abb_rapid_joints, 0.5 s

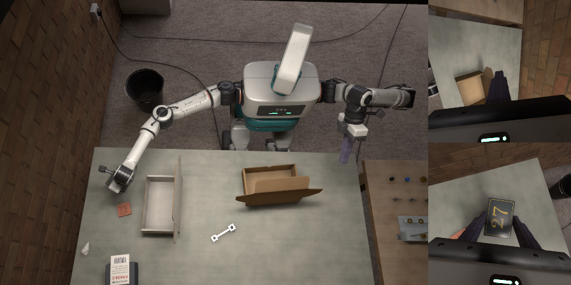R joints 106 67 -104 44 -108 96 -88, 406 -741 51, -17 -33 -93, -89 46 0, 70. L joints 142 40 -83 98 -74 105 -24, 431 180 371, 57 0 -82, 82 9 57, 0. Torso joints 204. Base. Camera 834 -317 1518, -39 1 -92, 2 100 1
T_ROB_R: MoveAbsJ [106.3,66.9,-104.0,43.9,-108.2,96.4,-88.4], vmax, fine, tool0;
T_ROB_R: g_MoveTo 69.5;
T_ROB_L: MoveAbsJ [141.6,39.7,-83.3,98.1,-74.1,104.9,-23.5], vmax, fine, tool0;
T_ROB_L: g_MoveTo 0.0;
Set_torso [203.5];
Set_base [0.0,0.0,0.0];

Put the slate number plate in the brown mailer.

T_ROB_R: MoveAbsJ [109.1,66.8,-103.5,45.3,-109.2,98.5,-89.7], vmax, fine, tool0;
T_ROB_R: g_MoveTo 59.5;
T_ROB_L: MoveAbsJ [141.6,40.0,-83.3,98.3,-74.1,104.9,-23.5], vmax, fine, tool0;
T_ROB_L: g_MoveTo 0.1;
Set_base [-0.1,0.0,0.0];
